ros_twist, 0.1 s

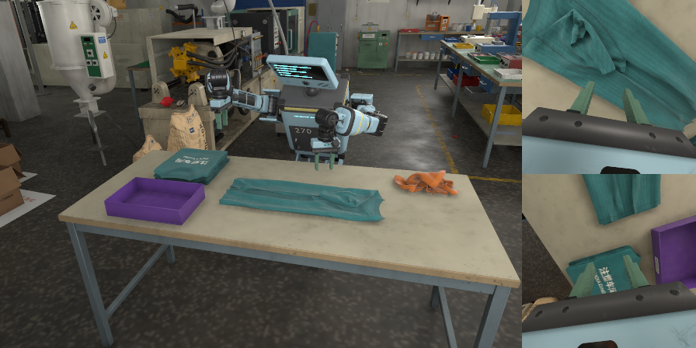R 603 -304 284, 1 0 -100, 100 0 1, 50. L 646 171 153, 0 -1 -100, 41 -91 1, 50. Base. Camera 2046 425 788, -85 -32 -43, -34 94 -3

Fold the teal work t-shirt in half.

right_twist: {linear: {x: 0.000, y: 0.000, z: 0.000}, angular: {x: 0.00, y: 0.00, z: 0.00}}
right_gripper: {position: 0.050}
left_twist: {linear: {x: 0.000, y: 0.000, z: 0.000}, angular: {x: 0.00, y: 0.00, z: 0.00}}
left_gripper: {position: 0.050}
cmd_vel: {linear: {x: 0.127, y: -0.140}, angular: {z: -0.44}}
